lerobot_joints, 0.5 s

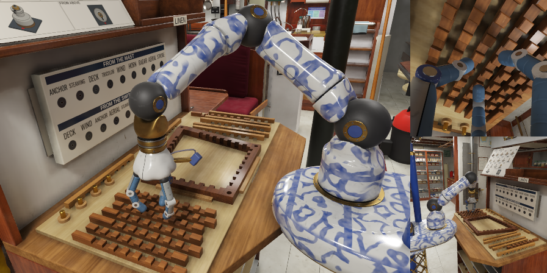R joints -164 -52 -111 103 -54 64 -19, 459 236 62, 1 1 -100, 0 100 1, 42, tips 0 -16 147, 31 18 147, -31 18 147. Torso joints 550. Base. Camera 143 677 487, 37 -83 -43, -92 -39 -2
{"j1.pos": -163.6, "j2.pos": -51.7, "j3.pos": -111.3, "j4.pos": 103.0, "j5.pos": -53.6, "j6.pos": 64.5, "j7.pos": -19.0, "grip.pos": 30, "thumb_x.pos": 0.0, "thumb_y.pos": -15.6, "thumb_z.pos": 146.8, "index_x.pos": 30.8, "index_y.pos": 18.3, "index_z.pos": 146.9, "middle_x.pos": -30.9, "middle_y.pos": 17.8, "middle_z.pos": 146.8, "t1.pos": 549.9, "forward.pos": 0.0, "left.pos": 0.0, "turn_left.pos": 0.0}

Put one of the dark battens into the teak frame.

{"j1.pos": -163.6, "j2.pos": -51.6, "j3.pos": -111.5, "j4.pos": 103.3, "j5.pos": -53.6, "j6.pos": 64.6, "j7.pos": -18.9, "grip.pos": 26, "thumb_x.pos": 0.0, "thumb_y.pos": -11.7, "thumb_z.pos": 146.8, "index_x.pos": 29.8, "index_y.pos": 17.3, "index_z.pos": 146.9, "middle_x.pos": -28.9, "middle_y.pos": 16.8, "middle_z.pos": 146.8, "t1.pos": 549.9, "forward.pos": 0.0, "left.pos": -0.1, "turn_left.pos": 0.0}
